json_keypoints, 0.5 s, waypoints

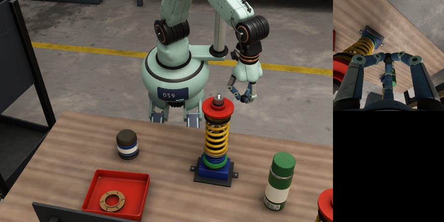R 408 276 301, -1 0 -100, 7 100 0, 14, tips 0 -16 144, 12 7 144, -13 8 144. Base. Camera 1410 129 1097, -75 -9 -65, -8 100 -4
{"arm": {"points": [409.1, 275.8, 420.7, 407.0, 258.7, 300.7, 409.5, 293.0, 300.7], "thumb": [0.0, -16.2, 144.1], "index": [12.2, 7.4, 143.7], "middle": [-13.0, 7.8, 143.7]}, "base": [0.0, 0.0, 0.000]}

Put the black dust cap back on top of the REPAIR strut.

{"arm": {"points": [459.8, 219.9, 510.4, 455.9, 201.8, 390.5, 461.9, 236.7, 390.3], "thumb": [0.0, 7.7, 129.1], "index": [-16.9, -9.8, 119.7], "middle": [16.6, -9.7, 118.9]}, "base": [-0.2, 0.2, 0.000]}
